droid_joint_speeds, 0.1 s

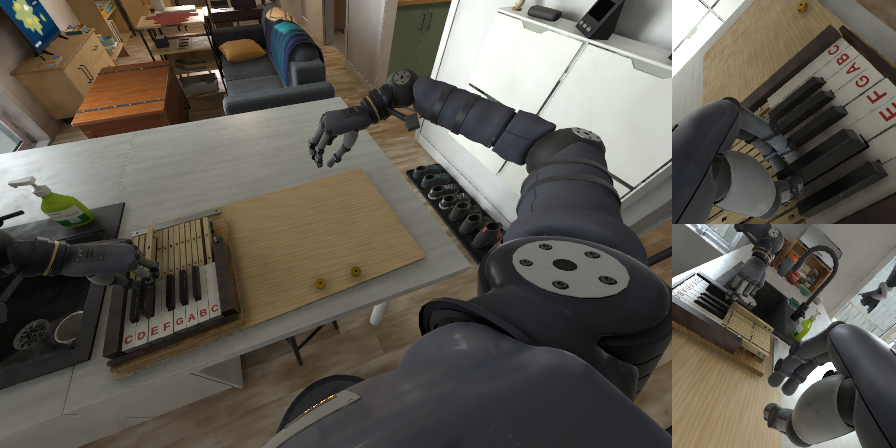R joints 63 71 -60 91 138 -63 -70, 520 -281 1132, 11 42 -90, 24 87 43, 14, tips 15 32 124, 24 61 125, 6 61 126, -10 40 66, -21 39 59. L joints 68 46 -74 83 112 -71 -74, 535 176 999, 4 -6 -100, 19 98 -5, 7, tips 15 -35 124, 24 -57 126, 7 -58 126, -10 -43 56, -22 -42 51. Torso joints 793. Base. Camera 113 -42 1498, 51 -34 -79, -55 -83 0

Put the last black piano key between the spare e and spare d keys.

[0.00, 0.00, 0.00, 0.00, 0.00, 0.00, 0.00, 0.85, 0.000, 0.000, 0.000, 0.000, 0.000, 0.000, 0.000, 0.000, 0.000, 0.000, 0.000, 0.000, 0.000, 0.000, 0.000, -0.02, -0.02, 0.00, -0.03, -0.01, 0.01, -0.03, 1.00, 0.000, 0.000, 0.000, 0.000, 0.000, 0.000, 0.000, 0.000, 0.000, 0.000, 0.000, 0.000, 0.000, 0.000, 0.000, 0.000, 0.000, 0.000, 0.00]
